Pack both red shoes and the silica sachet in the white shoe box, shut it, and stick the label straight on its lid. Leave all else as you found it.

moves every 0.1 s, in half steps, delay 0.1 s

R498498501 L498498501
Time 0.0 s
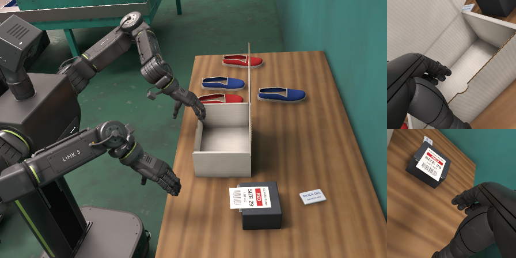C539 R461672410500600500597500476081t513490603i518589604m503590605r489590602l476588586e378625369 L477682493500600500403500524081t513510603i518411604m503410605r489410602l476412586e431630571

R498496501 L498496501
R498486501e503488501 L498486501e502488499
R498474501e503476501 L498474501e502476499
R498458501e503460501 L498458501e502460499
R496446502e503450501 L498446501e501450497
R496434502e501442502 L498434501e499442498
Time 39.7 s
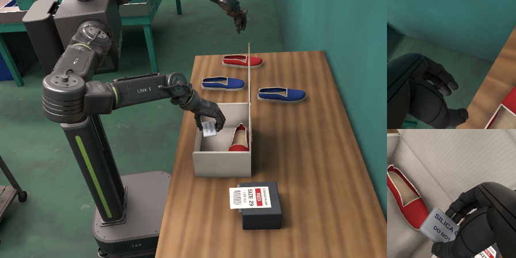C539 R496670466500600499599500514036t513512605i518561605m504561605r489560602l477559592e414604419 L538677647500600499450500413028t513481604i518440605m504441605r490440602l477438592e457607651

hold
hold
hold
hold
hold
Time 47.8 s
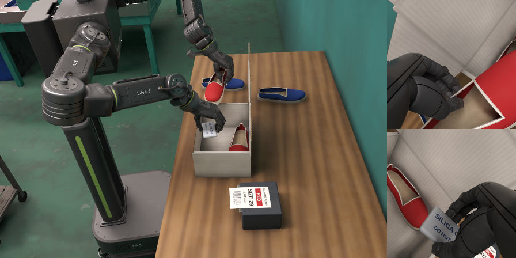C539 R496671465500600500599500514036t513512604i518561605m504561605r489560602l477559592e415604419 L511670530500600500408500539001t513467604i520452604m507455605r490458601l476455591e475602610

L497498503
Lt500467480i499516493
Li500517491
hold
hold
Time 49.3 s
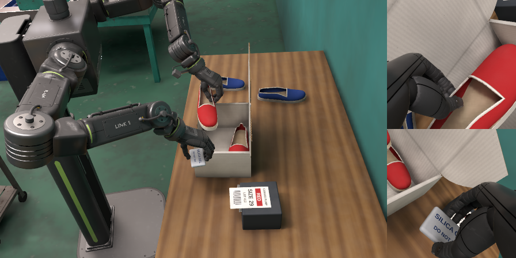C539 R485671431500600500598500518036t513512604i518561605m504561605r489560602l477559592e406604383 L498670497500600500407500536000t514465604i513451604m503456604r490461599l476455591e460602577

B489479503
hold
Li500517492m502511494
hold
L499498503i499516493m502512493
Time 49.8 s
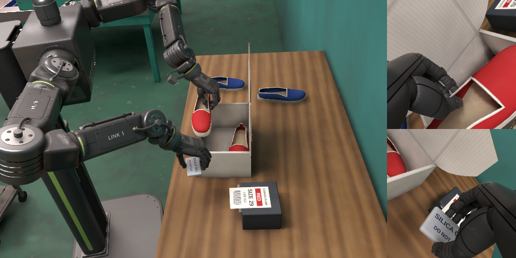C539 R484670428500600500598500518036t513512604i518561605m504561605r489560602l477559592e405604377 L497671493500600500406500535000t513466604i518451604m505455605r490459602l476455591e457602572

Li499515494m500514492r501503498
hold
Lt499468481i499517492m503512493r501504498
Li498515493r500505497
Li499517492
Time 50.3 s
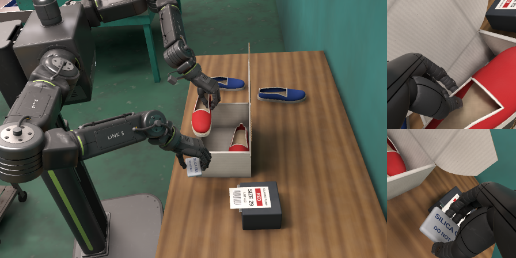C539 R484671426500600500598500518036t513512604i518561605m504561605r489560602l477559592e405604377 L496670492500600500406500535000t513465603i515450605m501456604r490461600l476455591e457602571

Lt499469481i502521490m503511494r500502499
hold
Li503522489
Li501520490
L499500503i500519491
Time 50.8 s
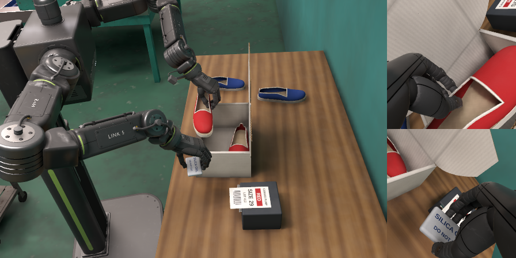C539 R484671427500600500598500518036t513512604i518561605m504561605r489560602l477559592e405604377 L496670492500600500406500535000t513465604i517451604m501455604r490459601l476455591e457602571

L503506503498502501500i499517492r501504498
L510516502496502500500i498514493m503512493
L522530501492504502500
L533546500489506501500i501518492
Rt498515498i500493499r500496499 L538562500489508501500t498468480i500516493m500514492
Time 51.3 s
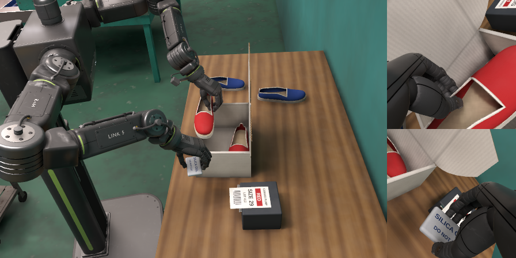C539 R484671427500600500598500518036t513512604i518561605m504561605r489560602l477559592e405604377 L500675492499600497407500537000t513466604i517451604m505455605r490460601l476455591e458606572

L534574502488508499500
L524588500e500566487
L514600502495504498500i498513495m502512493e500568480
L505608502i497511495e497572475
L501610502e493576475
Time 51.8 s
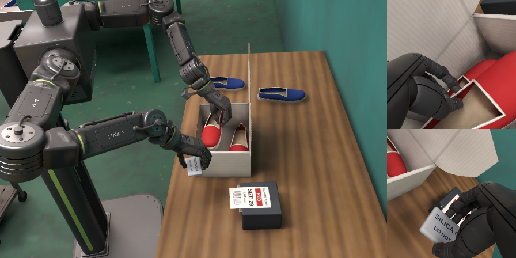C539 R484671427500600500598500518037t512512604i518561605m504561605r489560602l477559592e405604377 L505693492499600492409502541000t512467604i520452604m501456604r490459601l476455591e458619569

L498600501e490572474
Rt500516498 L496586502i498514494e489562476
L496562502
L496540502
L496520502i500516492
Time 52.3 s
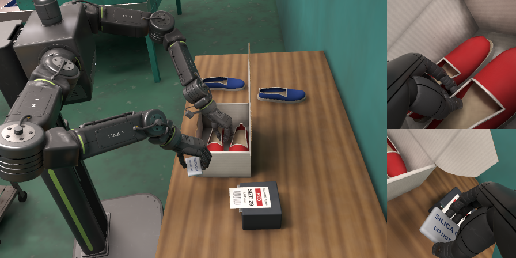C539 R484671427500600500598500518036t512512605i518561605m504561605r489560602l477559592e405604377 L505710492499600491409502541000t512466604i517451604m501456604r490459601l476455591e456631566

hold
Li498514493
Li495509497
hold
Lt501468482i498511496r501506497
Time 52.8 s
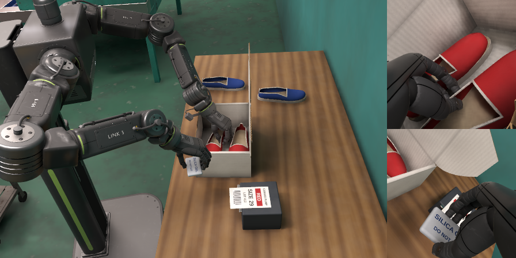C539 R484671427500600500598500518036t512512605i518561605m504561605r489560602l477559592e405604377 L505711492499600491409503541000t512467604i519452604m501455604r490458601l476455591e456631565

Lt499483493i499506498m502506497r500503498
Lt500501500i501500499m500501500r500501500
Rt501516498i499493499 Lt500501500i501499500m500499500r500499500l500499500
Lt500501500i501498500m500498500r500498500l500498500
Lt499501500i500498500m500498500r500497500l500497500
Lt499502500i500496500m499497500r500496500l500496500
Lt499506500i500493501m500494500r499491501l500493500
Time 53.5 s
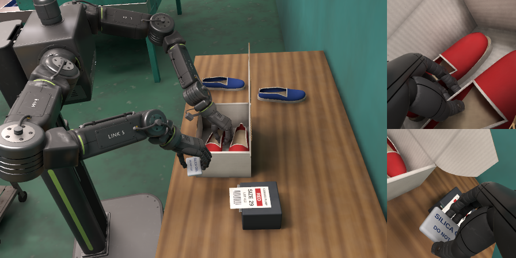C539 R484671427500600500598500518036t514512605i517562606m504561605r489560602l477559592e405604377 L505711492499600491409503541006t513470604i520450604m501453605r490455601l476452591e456631565

Li499493501r500492501l500493500
Lt500503500i499496501m502496501
Lt501501500i499500500r501497500
Li499503500m501497501
L496498502m501498500r500499500
